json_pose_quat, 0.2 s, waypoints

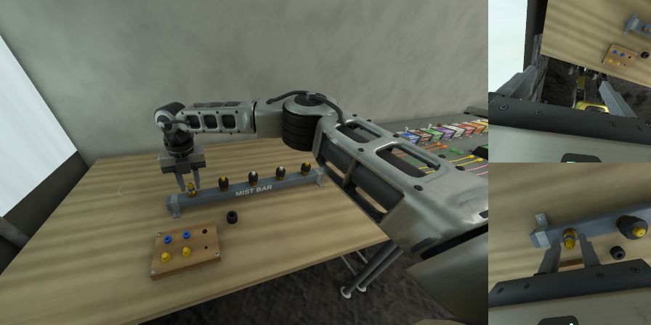R 523 -4 80, 0 0 -100, -9 -100 0, 32. L 380 299 373, 0 0 -100, 0 -100 0, 110. Base. Head -20 34. Camera 123 -30 416, 77 -28 -57, -34 -94 0
{"right": {"position": [0.523, -0.004, 0.080], "rotation": [0.001, 0.999, -0.043, 0.000], "gripper": 0.032}, "left": {"position": [0.380, 0.299, 0.373], "rotation": [0.000, 1.000, 0.001, 0.001], "gripper": 0.110}, "base": [0.000, 0.000, 0.000], "head": [-0.352, 0.602]}

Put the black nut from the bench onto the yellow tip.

{"right": {"position": [0.523, -0.004, 0.103]}, "head": [-0.340, 0.601]}
